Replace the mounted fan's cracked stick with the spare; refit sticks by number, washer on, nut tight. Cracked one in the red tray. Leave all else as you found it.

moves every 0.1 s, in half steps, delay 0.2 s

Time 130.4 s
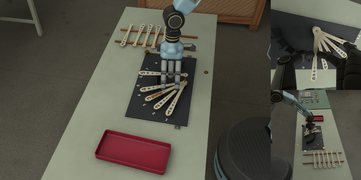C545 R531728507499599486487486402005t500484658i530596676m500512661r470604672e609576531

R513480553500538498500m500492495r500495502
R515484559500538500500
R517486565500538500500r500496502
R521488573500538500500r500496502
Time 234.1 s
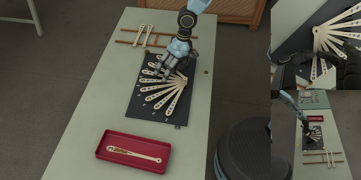C545 R539734518486599490419483444005t500483658i530595676m500511661r470595676e613571523

R500506500
hold
hold
hold
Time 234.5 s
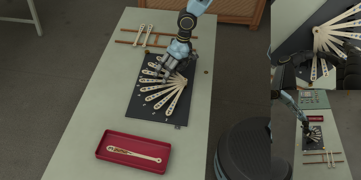C545 R538736518486599490419483444005t500483658i530595676m500511661r470595676e612572523

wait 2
R502502500t500502499m500495497
Rt500501500m500499500
Rt500499500m500501500
hold
Rt500498500m500501500
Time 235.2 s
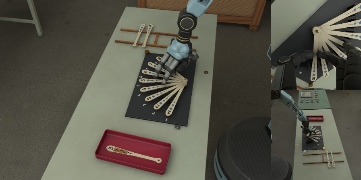C545 R539736518486599490419483444005t500483658i530595676m500512661r470595676e612573523

R500500502t500498500m500502500
Rt500495500i500508496m500507500r500508496
R502498500t500495499i500517491m500507499r500517491
R500488500i500517490r500517490
R498476504t500499500i500516489r500516489
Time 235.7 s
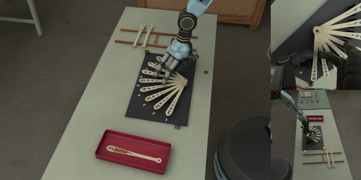C545 R539736518486599490419483444014t500479658i530599674m500516661r470600674e612573524

R493472520500508500500i500514490r500513490
R486474537500518500500i500510492r500510492
R475476563500526498500i500506495r500506495
R466480582500528498500
